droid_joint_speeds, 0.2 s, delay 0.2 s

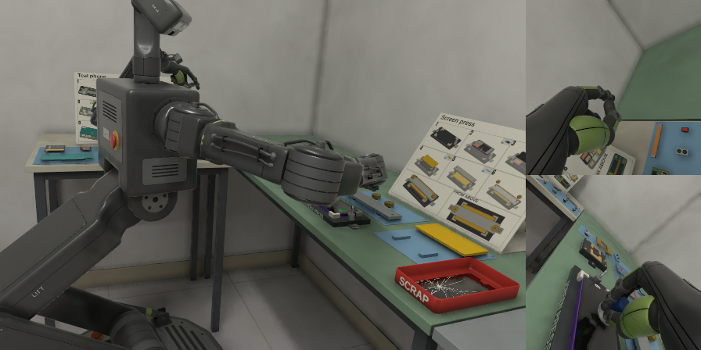R joints 82 80 -92 106 150 -40 -83, 451 -246 49, 28 41 -87, 26 84 48, 0, tips 15 43 123, 23 50 124, 7 64 127, -10 43 56, -22 42 52. L joints 1 69 56 134 62 -108 36, 327 468 230, 31 15 -94, -85 -39 -34, 0, tips 33 -78 94, 29 -110 121, 5 -40 64, -10 -37 59, -22 -38 55. Torso joints 232. Base. Camera -331 -1019 403, 55 78 -28, 83 -56 8

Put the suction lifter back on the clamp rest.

[0.36, -0.12, -0.10, -0.03, -1.07, 0.16, 1.22, 1.00, 0.000, 0.000, 0.000, 0.000, 0.000, 0.000, 0.000, 0.000, 0.000, 0.000, 0.000, 0.000, 0.000, 0.000, 0.000, 0.00, 0.00, 0.00, 0.00, 0.00, 0.00, 0.00, 1.00, 0.000, 0.000, 0.000, 0.000, 0.000, 0.000, 0.000, 0.000, 0.000, 0.000, 0.000, 0.000, 0.000, 0.000, 0.000, 0.000, 0.000, 0.000, 0.00]
